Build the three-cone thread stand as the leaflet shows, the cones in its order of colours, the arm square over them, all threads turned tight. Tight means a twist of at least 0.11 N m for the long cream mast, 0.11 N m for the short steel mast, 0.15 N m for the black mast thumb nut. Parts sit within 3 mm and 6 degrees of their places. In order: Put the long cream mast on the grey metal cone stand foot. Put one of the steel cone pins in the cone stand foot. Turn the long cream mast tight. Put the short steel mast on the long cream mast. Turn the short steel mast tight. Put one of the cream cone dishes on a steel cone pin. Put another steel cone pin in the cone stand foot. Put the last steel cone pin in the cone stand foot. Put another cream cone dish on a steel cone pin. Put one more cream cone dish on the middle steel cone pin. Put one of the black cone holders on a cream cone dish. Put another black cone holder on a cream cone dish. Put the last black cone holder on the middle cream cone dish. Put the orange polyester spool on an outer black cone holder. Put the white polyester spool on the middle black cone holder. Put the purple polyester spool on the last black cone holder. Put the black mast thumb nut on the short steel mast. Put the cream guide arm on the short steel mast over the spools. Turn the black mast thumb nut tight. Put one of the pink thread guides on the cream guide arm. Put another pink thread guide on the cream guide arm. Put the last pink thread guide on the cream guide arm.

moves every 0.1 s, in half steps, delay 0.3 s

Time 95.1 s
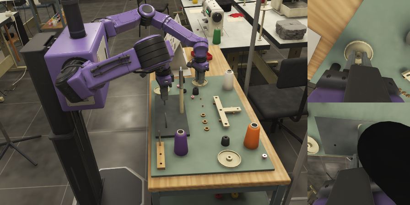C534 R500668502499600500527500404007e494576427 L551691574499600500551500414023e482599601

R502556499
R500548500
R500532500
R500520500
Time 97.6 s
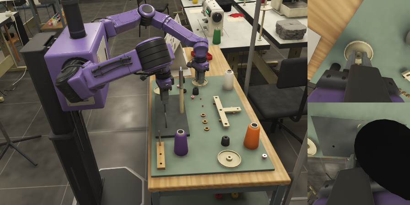C534 R500666501500600500527500404023e493574424 L552691574500600500551500414023e482599601

R484516375
R484526372
R484528372
R483528373
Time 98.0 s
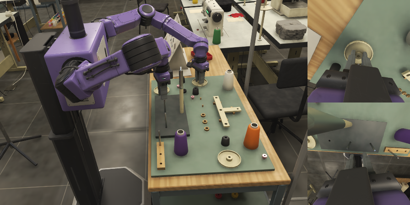C534 R498658486500600500527500404026e485571406 L551691574500600500551500414023e482599601

R482528376
R484526389
R488522413
R492514442
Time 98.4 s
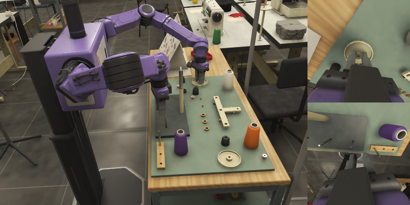C534 R496662463500600501527501404026e472575387 L551691574500600500551500414023e482599601

R495508472
hold
hold
hold
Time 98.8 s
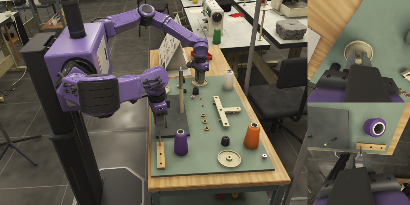C534 R494666449500600501527501404026e462579377 L551691574500600500551500414023e482599601

R499518498
R499536498
R497556499
R500566500
